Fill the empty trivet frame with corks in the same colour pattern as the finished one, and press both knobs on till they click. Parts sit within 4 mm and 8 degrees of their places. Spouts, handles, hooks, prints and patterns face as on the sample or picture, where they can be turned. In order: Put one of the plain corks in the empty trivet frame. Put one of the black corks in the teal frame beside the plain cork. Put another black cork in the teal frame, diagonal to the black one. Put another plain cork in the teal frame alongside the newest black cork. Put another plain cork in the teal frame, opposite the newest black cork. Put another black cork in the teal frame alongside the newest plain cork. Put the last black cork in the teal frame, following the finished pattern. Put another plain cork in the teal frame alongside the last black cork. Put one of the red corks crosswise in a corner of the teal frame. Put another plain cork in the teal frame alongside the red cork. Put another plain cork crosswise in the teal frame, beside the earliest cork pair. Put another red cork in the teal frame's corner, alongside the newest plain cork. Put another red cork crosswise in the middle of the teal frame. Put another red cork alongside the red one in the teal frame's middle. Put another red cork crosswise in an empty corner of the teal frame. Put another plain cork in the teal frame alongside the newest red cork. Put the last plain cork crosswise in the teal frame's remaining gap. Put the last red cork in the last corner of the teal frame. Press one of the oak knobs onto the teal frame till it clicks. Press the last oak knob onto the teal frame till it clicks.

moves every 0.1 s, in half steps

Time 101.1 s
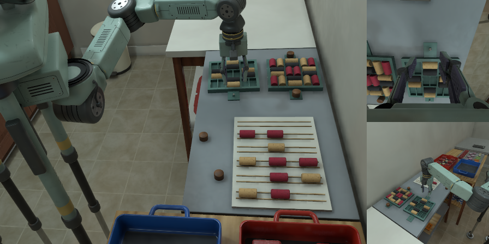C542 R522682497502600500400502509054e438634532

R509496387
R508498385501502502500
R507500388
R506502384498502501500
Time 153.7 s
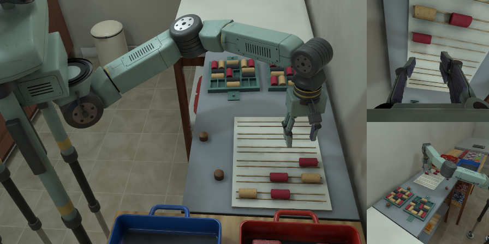C542 R558682425500600501400500496054e490632483

R525510430500528500500
R517516458500520500500
R508518479499512498500
R503516495
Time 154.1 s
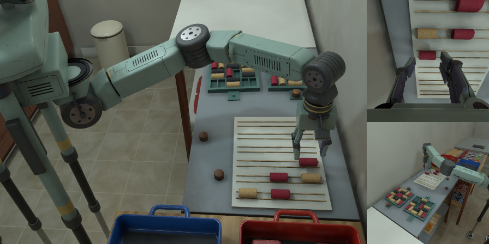C542 R562685415500600501401500512054e494635473

R502510499
hold
hold
hold
R500508500
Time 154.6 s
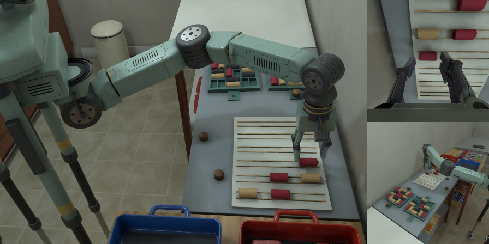C542 R562686415501600501401501511054e494635473

R500516500500502500500
R501520502
R501518502
R501516502
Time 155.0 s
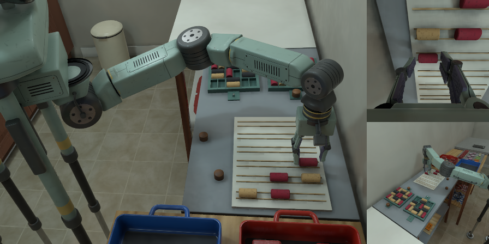C542 R562690415501600501401501512054e494637474

R500512500
hold
hold
R500500500500500500487
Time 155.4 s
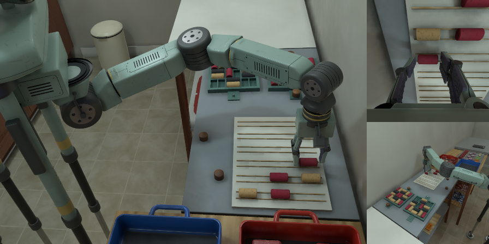C542 R562691415501600501401501512054e494638474

hold
hold
hold
R500498500
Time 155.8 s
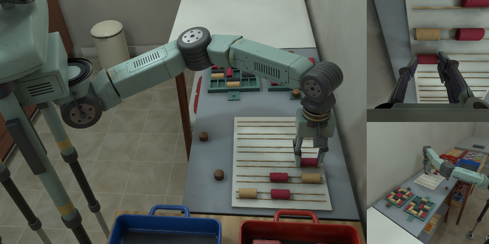C542 R562691415501600501401501512045e494638474

R500484500500498500500
R499468502500492500495
R494450516500482500500
R488440537500474500500
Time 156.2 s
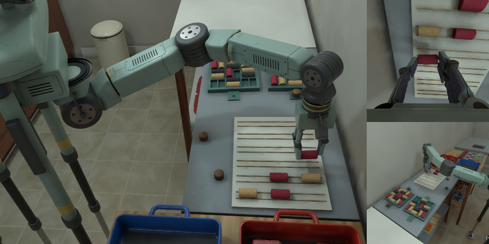C542 R562684417501600501400501503045e493635474

R480450566498466501500
R472472589498462501500
R468490603501460502500
R466496604501460502500
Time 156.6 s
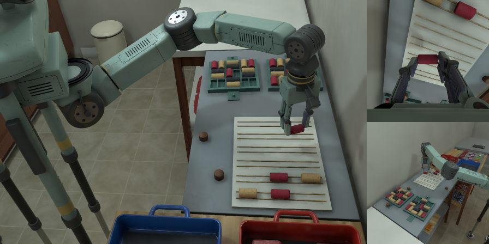C542 R556678436501600500403501476045e486630489

R465500602501460502500
R464502606501458502500
R466500604500460500500
R466500606500460500500
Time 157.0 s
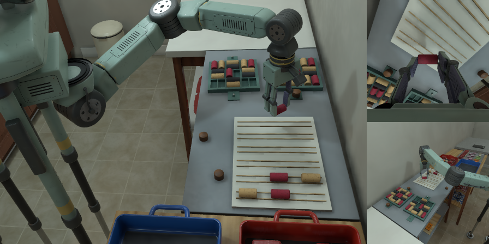C542 R548678458501600500415501448045e474628505

R466498606501460502500
R466500604501460502500
R466500604500460500500
R466500604500460500500
